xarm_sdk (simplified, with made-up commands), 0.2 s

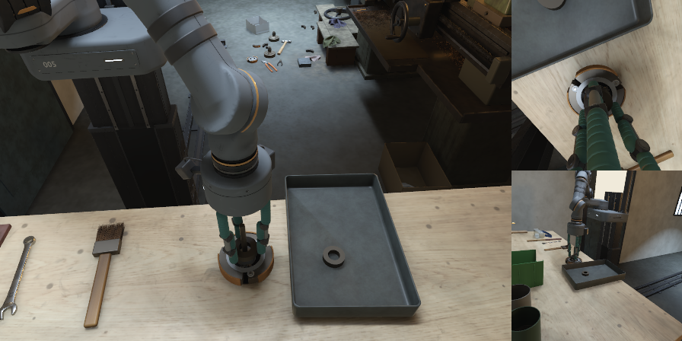R 469 351 53, -1 -1 -100, 95 31 -1, 44. Camera 828 383 568, -73 -1 -68, 4 100 -5
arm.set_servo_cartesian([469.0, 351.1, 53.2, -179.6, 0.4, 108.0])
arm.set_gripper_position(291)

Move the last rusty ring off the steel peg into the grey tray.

arm.set_servo_cartesian([469.0, 351.1, 88.2, -179.6, 0.4, 108.1])
arm.set_gripper_position(109)
